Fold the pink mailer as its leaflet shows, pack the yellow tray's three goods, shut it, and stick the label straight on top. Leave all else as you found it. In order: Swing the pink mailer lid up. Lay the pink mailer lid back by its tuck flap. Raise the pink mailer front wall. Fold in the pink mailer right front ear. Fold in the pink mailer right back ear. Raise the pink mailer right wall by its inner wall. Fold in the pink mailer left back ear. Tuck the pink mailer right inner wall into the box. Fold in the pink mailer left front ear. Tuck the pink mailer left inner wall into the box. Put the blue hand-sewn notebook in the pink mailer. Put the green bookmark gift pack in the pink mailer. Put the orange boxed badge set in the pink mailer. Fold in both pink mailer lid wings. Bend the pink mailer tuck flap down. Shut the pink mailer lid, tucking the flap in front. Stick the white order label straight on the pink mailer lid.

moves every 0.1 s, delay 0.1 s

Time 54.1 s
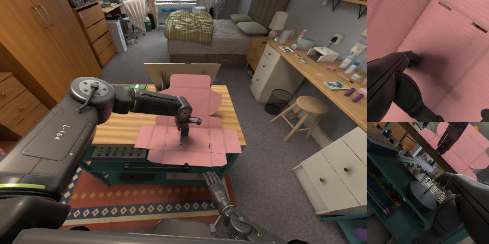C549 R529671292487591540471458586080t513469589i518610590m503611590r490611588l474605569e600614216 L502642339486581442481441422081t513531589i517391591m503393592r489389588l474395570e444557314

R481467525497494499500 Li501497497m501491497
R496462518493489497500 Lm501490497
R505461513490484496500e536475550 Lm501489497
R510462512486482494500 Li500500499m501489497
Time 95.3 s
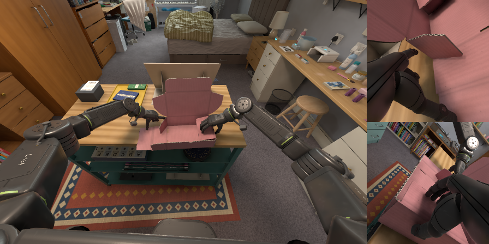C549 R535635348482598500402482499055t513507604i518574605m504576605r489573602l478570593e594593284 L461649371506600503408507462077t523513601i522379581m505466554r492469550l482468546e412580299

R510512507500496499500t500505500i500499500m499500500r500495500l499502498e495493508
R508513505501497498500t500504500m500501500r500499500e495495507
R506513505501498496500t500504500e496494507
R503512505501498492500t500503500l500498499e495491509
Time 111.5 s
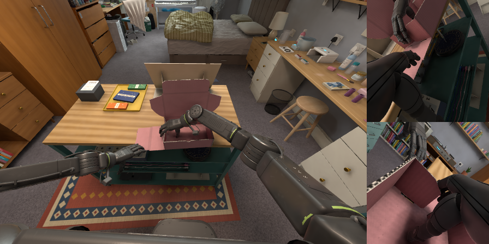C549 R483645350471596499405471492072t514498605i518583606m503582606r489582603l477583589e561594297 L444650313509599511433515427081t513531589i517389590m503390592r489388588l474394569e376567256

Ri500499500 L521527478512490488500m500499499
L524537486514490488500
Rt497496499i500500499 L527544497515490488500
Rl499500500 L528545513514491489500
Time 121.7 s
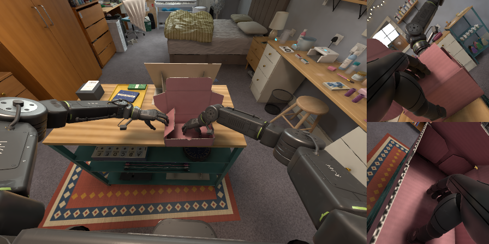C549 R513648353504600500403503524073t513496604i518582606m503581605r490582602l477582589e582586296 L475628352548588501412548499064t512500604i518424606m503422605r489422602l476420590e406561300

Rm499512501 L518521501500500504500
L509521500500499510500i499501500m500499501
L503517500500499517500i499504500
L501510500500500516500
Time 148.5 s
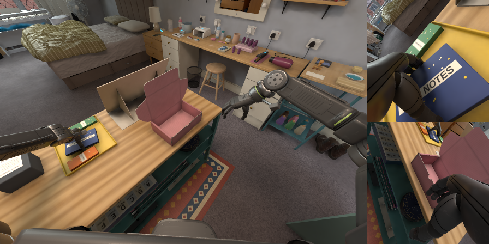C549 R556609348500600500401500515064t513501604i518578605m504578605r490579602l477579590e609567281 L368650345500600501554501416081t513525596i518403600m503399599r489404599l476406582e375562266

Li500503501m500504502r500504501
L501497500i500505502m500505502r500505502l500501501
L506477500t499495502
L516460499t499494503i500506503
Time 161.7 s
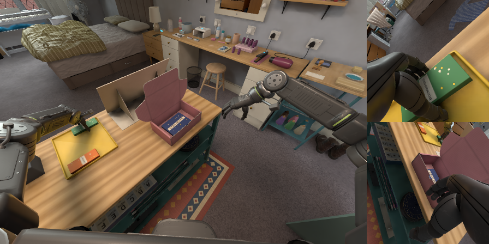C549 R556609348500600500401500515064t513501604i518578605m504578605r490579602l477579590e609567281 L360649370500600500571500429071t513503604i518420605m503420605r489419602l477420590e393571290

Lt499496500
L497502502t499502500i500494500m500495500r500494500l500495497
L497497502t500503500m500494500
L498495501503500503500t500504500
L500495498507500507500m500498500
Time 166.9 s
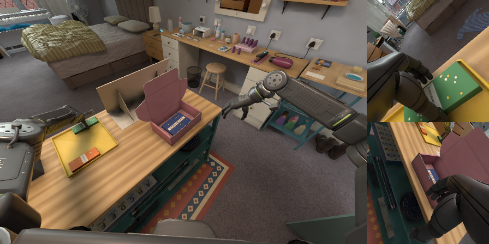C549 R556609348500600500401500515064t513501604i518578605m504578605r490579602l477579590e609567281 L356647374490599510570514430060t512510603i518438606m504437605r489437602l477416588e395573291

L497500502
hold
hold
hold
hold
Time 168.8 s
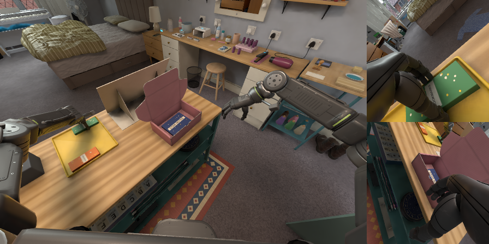C549 R556609348500600500401500515064t513501604i518578605m504578605r490579602l477579590e609567281 L358646372490599510570514430058t513508604i518437606m504437605r489437602l477416588e391569288

hold
L501502498
hold
hold
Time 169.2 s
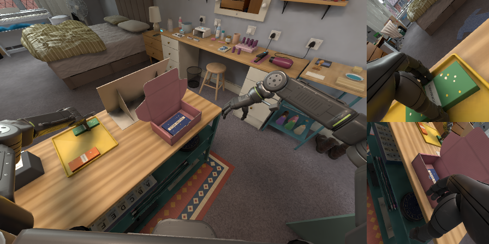C549 R556609348500600500401500515064t513501604i518578605m504578605r490579602l477579590e609567281 L360646370490599510570514430058t513508604i518437606m504437605r489437602l477416588e389568286

hold
L499502500499500499500t500492501i500484500m500484500r500485500l500504502
L500502499498500498500
L500502499497501497500t500494500r500486500
L501502499497501497500
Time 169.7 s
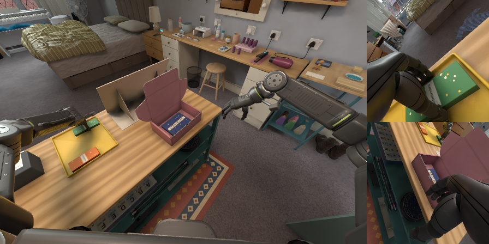C549 R556609348500600500401500515064t513501604i518578605m504578605r490579602l477579590e609567281 L361647370491599509570513430064t513502605i518426606m504426606r489426603l477419589e389568286

L500501500497501497500
L500502500497501497500
L499504500497501496500
L499506500496501496500
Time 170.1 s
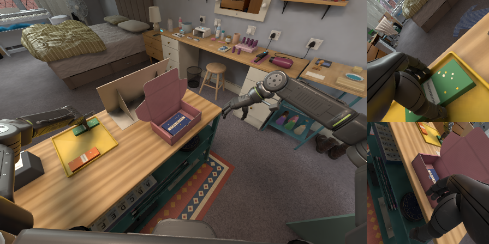C549 R556609348500600500401500515064t513501604i518578605m504578605r490579602l477579590e609567281 L362647369494600506569508429066t513500605i518422606m504422605r489420603l477420590e389568286

L498508501496501496500
L498508502496501496500
L498507502497501497500
Lm500498500r500500499
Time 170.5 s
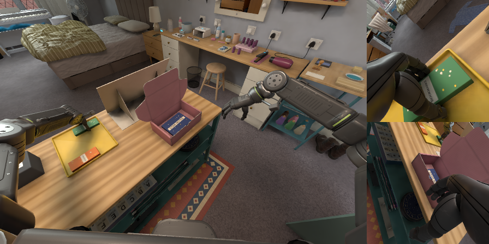C549 R556609348500600500401500515064t513501604i518578605m504578605r490579602l477579590e609567281 L362648369498600502569503428065t513500604i518422606m504423605r489421603l477420590e391569288

Lm500497500
hold
Lm500496500
Lm499496500
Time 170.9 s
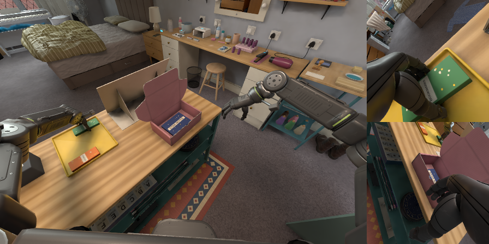C549 R555609348500600500401500515064t513501604i518578605m504578605r490579602l477579590e609567281 L362648369499600501569501427065t513500604i518422606m504423605r489421602l477420590e391570288

Lm499496500
Lt500494500i500503499m500504500r500507500l500505502
Lt500489500i500509499m500507500r500511500l500510502
Li500510500m500505500r500506500l500508502
Lt500495500i500506500m500505500r500506500l500505500
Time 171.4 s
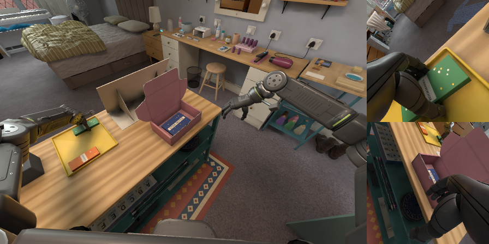C549 R556609348500600500401500515064t513501604i518578605m504578605r490579602l477579590e609567281 L362649369499600500568501427059t513497604i518425605m503425605r489426602l477425592e391570288

Lt499500500i500501500m500505500
hold
Lt500483499i499508500m500502500r500502500l500502500
Lt502464493i499517498m500506499r500503500
Lt504452484i499524495m500510498r500506500
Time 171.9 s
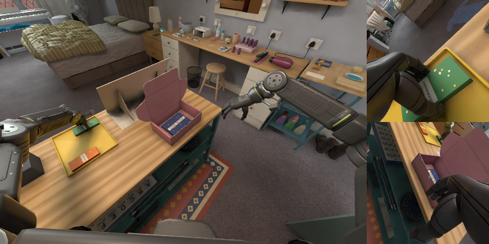C549 R556609348500600500401500515064t513501604i518578605m504578605r490579602l477579590e609567281 L362648369500600500568501427051t513494605i518430605m503430605r489431602l477431592e391570288

Lt504455485m500511498
Lt504458486i500526495m501513498l500503500
Lt502465490i500522496m501511498r501506499
Lt501472494i500517498m501508499r501504500
Lt500480497i500513499m500506499r501503500
L501492501500501500500t499485498i500510499m500504499r500502500
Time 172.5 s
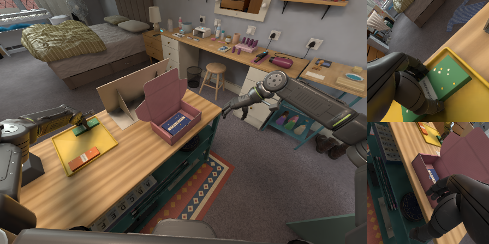C549 R556609348500600500401500515064t513501604i518578605m504578605r490579602l477579590e609567281 L362648369500600500568500427048t513491605i518430605m504430605r489430602l477435592e391570288

L507471500500502500500t499489499i500508500m500503500r500502500e484472488
L519458494500504499500t499494500i500505500m500502500r500501500e476461481
L534459483500505499500t499492500i500506500
L547471473500505499500t500484498i500510499m500504499r500502500
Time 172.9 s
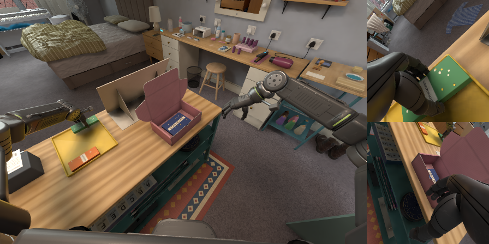C549 R556609348500600500401500515064t513501604i518578605m504578605r490579602l477579590e609567281 L366640368500600500567500425051t513493605i518430606m503430605r489430602l477435592e388564285

L555482467500505500500t502470495i499516498m500507499r500504499
L558489465500505499500t504457487i499523495m500511498r500506499
L560493464500506499500t504456486i499525495m500512498
L560494463500506499500t503459487i500524495m500511498e490493484
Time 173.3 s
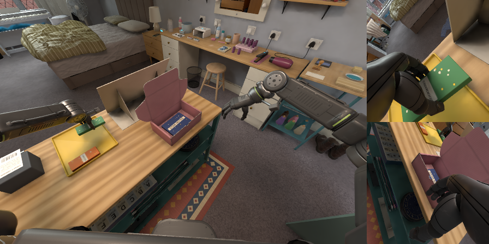C549 R556609348500600500401500515064t513501604i518578605m504578605r490579602l477579590e609567281 L383634358499600500562501422048t513491605i517430605m503430605r489431602l477435592e380557275

L561495462499506499500t502465490i500521496m500510498
L561495462499505499500t501472494i500517498m501508499r501504500
L561495462499505499500t500479496i500513498m501506499r501503500
L560495462500505499500t500485498i500510499m500504499r500502500
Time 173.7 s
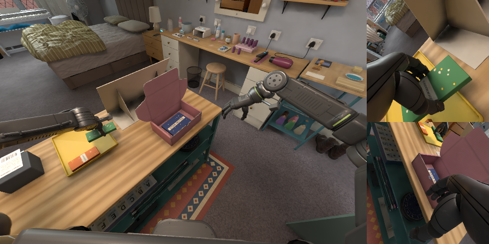C549 R556609348500600500401500515064t513501604i518578605m504578605r490579602l477579590e609567281 L403631346499600500558501418048t513491605i518430606m503430605r489430602l477435592e377555270

L560495462500505499500t499488499i500508499m500503500r500502500
L561495464500507499500t499491500i500506500m500502500r500501500e510498519
L562495467499510499500t500488499i500507499r500502500
L560495475499514500500t501482498i499510499m500504499
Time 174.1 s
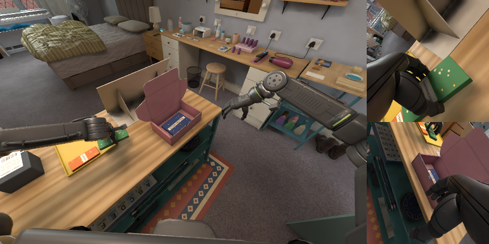C549 R556609348500600500401500515064t513501604i518578605m504578605r490579602l477579590e609567281 L420630336500600501553501415050t512493605i518430605m503430605r489430602l477435592e378556271

L556494485499518500500t502471495i499515498m500507499r500504500
L551494494500522499500t503463490i499520496m500509498r500505499
Re503501496 L547494500500524499500t503464491i500520497e519494528
L544494502500525499500t502467492i500519497e520492527
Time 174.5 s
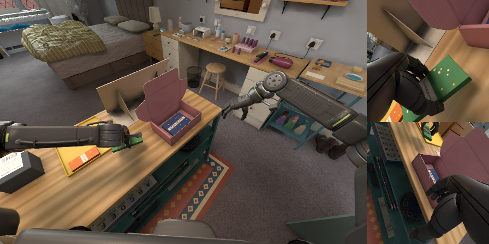C549 R556610348500600500401500515064t513501604i518578605m504578605r490579602l477579590e609567281 L441627330499600500534500406048t513491604i518430605m503430605r489430602l477435592e382556278

L542493504500525499500t501471494i500517498m500508499
L542494507500525499500t500476496i500514498m500506499r501504500
L542494512500525500500t500482497i500511499m500505499r501502500
L543496520500525500500t499486499i500509500m500503500
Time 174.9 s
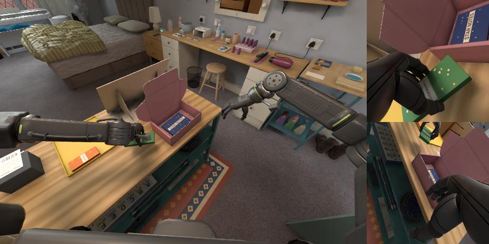C549 R555610348500600500401500515064t513501604i518578605m504578605r490579602l477579590e609567281 L455625332500600500507500400049t513492605i518430605m503430605r489430602l477435592e387554285

L544498531500525499500t499489499i500507500r500502500e536491534
L545500542500524499500t500488499i500508500
L546501549500523499500t501481498i499511499m500504499
L546501553500523499500t502473495i499515498m500507499r500504500
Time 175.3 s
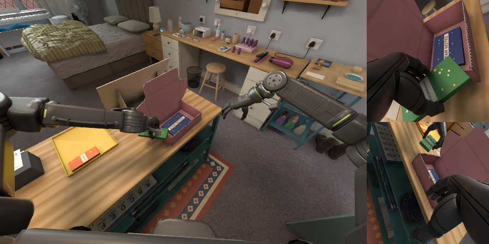C549 R555609348500600500401500515064t513501604i518578605m504578605r490579602l477579590e609567281 L469624342499600499479499402050t513493604i518430606m503430605r490430602l477435592e395551294

L546501554501523499500t502466492i499519497m500509498
L545501554501523499500r500505500e557494531
L545501555501523499500t502469493i500518497e560497528
L545500555501523499500t501473495i500516498m501507499
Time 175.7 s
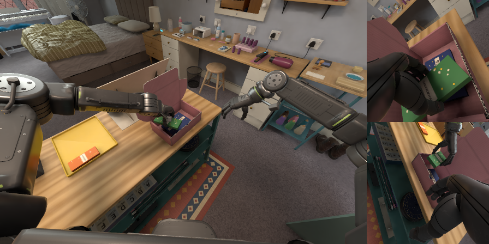C549 R555609348500600500401500515064t513501604i518578605m504578605r490579602l477579590e609567281 L484625359499600498455498411048t513491604i517430606m503430605r489430602l477435592e410550304

L546500556502523499500t501476496i500514498r500504499
L538499547502519498500t500480497i500512498m500505499r500503499
L524500530502512498500t500483498i500510499m500504499
Lt500485498i500509499r500502500
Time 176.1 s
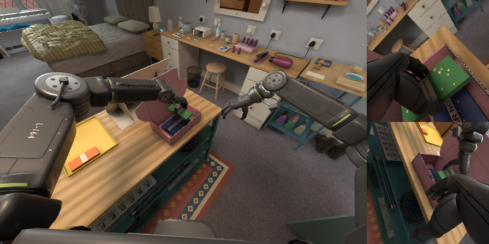C549 R555609348500600500401500515064t513501604i518578605m504578605r490579602l477579590e608567281 L498625375499600499435498424049t513492605i518430605m503430605r489430602l477435592e428553311

L502500504t500486499m500503500
Lt500482498i500511499m500504500
Lt500477497i500513499m500506500r501503500
L499503500t501472495i500515498m500507499r501504500
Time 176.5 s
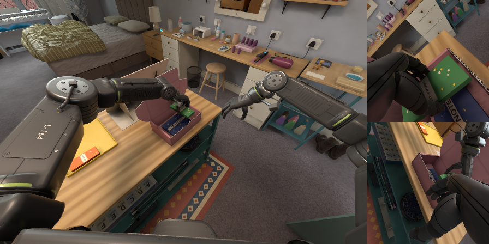C549 R555609348500600500401500515064t513501604i518578605m504578605r490579602l477579590e608567281 L500625378500600500433500426050t513493604i518430605m503430605r489430602l477435592e432556312

L496516503t501473495
L494530505t501474495
L493544504t501475496
L495550503t501476496i499514498e521532499
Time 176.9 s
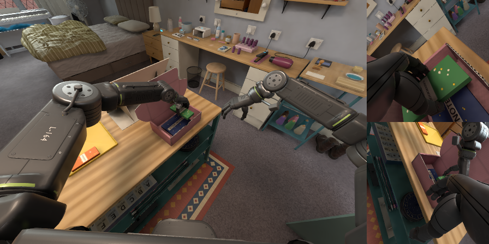C549 R555609348500600500401500515064t513501604i518578605m504578605r490579602l477579590e608567281 L499631379500600500433500426049t513492604i518430605m503430605r490430602l477435592e432559312

L497545501t501477497m500506499
L499534500t501478497i500513499r500503500
L499520499t500479497i500512499m500505499
hold
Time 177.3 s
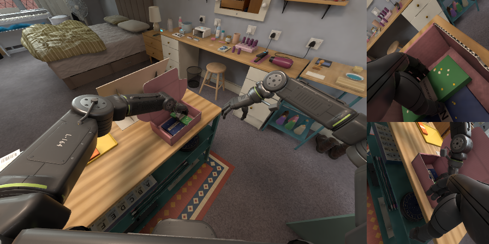C549 R555609348500600500401500515064t513501604i518578605m504578605r490579602l477579590e608567281 L498644379500600499433500426049t513492605i518430605m503430605r490430602l477435592e436569311

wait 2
Lt501477496i500514498m500506499
hold
Lt500488499i500507500m500503500r500502500
Lt500499500i500499500m500500501r500499500
Lt500501500m500499500l500499500
Lt500501500i500498500m500498500r500498500l500498500
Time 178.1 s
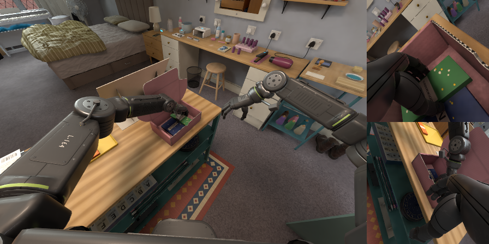C549 R555609348500600500401500515064t513501604i518578605m504578605r490579602l477579590e608567281 L498645380500600500433500426051t513493604i518430605m503430605r490430602l477435592e437570311

Lt500501500i500498500m500497500r500497500l500497500
Lt500502500i500497500m500496500r500497500l500496500
Lt500507500i500494500m500491500r500493500l500489499
Lm500490500l500489498
Lt499506500m500491501
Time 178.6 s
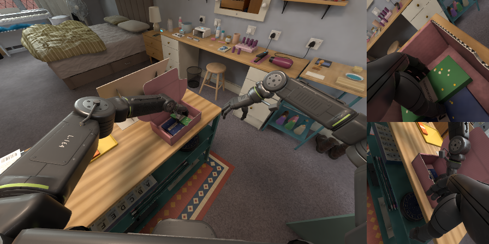C549 R555609348500600500401500515064t513501604i518578605m504578605r490579602l477579590e608567281 L498645380500600500433500426058t513497605i518426605m503427605r490426602l476428592e437570311

Lm500499500
Lm500502500
Lt500500499m500503500
L499489499t500499500i499500500
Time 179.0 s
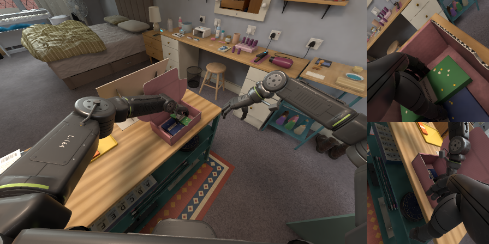C549 R555609348500600500401500515064t513501604i518578605m504578605r490579602l477579590e608567281 L498646379500600500433500426068t512502605i518422605m503420605r490422602l477423591e437570311

L499467499
L497447496t500498500e488459504
L493436491500497500500
L484444479500492500500
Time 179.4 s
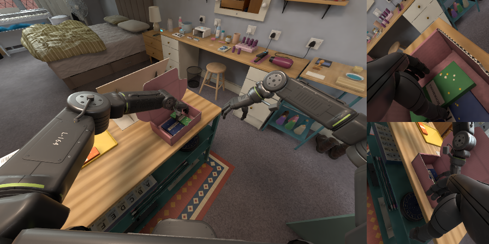C549 R555609348500600500401500515064t513501604i518578605m504578605r490579602l477579590e608567281 L498638379500600500433500426066t513501604i517422605m503422605r490422602l477423591e434565311

L472461465500486500500
L461480453499481500500
L455492445499478500500
L452498443499476500500
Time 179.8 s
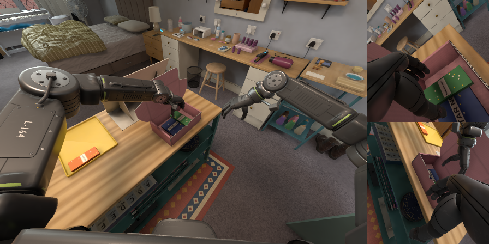C549 R555609348500600500401500515064t513501604i518578605m504578605r490579602l477579590e608567281 L491623370500600501443500418065t513500604i517422605m503422605r490422602l477423591e422548309

L452500442500475499500
L453500443500475499500e456500475
L453501443500475499500e462502475
L453501445499476500500
